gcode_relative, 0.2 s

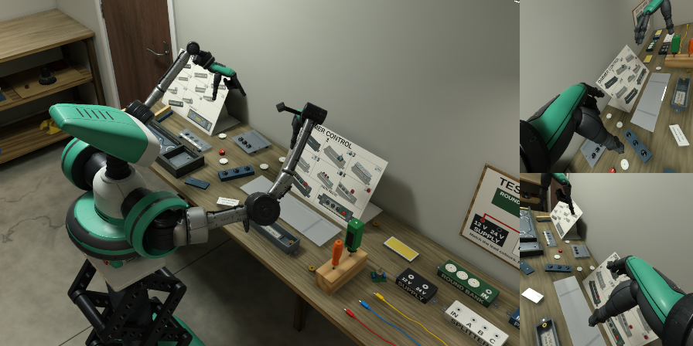R 603 -175 1267, -5 27 -96, 76 64 14, 96, tips 15 -12 123, 21 106 124, 4 106 125, -13 107 122, -28 104 102. L 602 176 1270, -5 -28 -96, -76 63 -15, 72, tips 15 12 123, 15 -105 124, 6 -44 75, -10 -40 68, -22 -39 63. Base. Camera -459 -1142 2232, 53 57 -62, 74 -67 2

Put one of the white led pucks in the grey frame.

T2 G91 G1 X0.7 Y2.8 Z-8.6 A0.4 B-1.0 C-1.0 S64.7
T2 M100 (thumb) 0.1 -5.7 1.9
T2 M100 (index) -0.2 7.2 1.6
T2 M100 (ring) 0.5 -1.1 -1.2
